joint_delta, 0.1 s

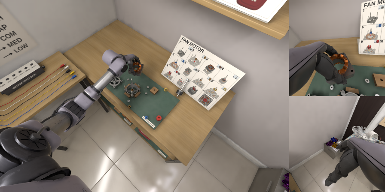R joints -3 7 135 -21 -100 67, 402 -363 247, 31 13 -94, 39 -92 0, 96, tips 15 -12 123, 26 105 124, 5 106 125, -16 106 122, -40 102 103. L joints 12 32 88 31 -57 35, 574 463 142, 19 -33 -92, -87 -48 -1, 78, tips 14 0 126, 25 -92 126, 5 -93 126, -15 -94 122, -37 -88 110. Torso joints 480. Base. Head 43 63. Camera 206 43 833, 33 31 -89, 68 -73 0

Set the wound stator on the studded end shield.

R501499499498501499500 L446554564600499446485t504460497i498523499m500512499r500508501l499498500 B500500500
